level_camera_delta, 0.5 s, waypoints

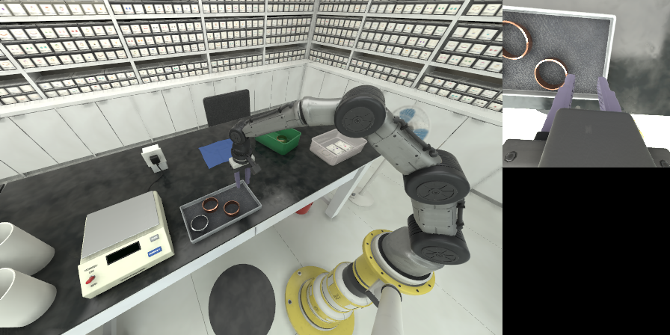R -34 505 436, -2 100 5, 87 -1 49, 30. Camera 1410, 0 69 72, 100 0 0

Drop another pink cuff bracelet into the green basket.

R481550461494500498500
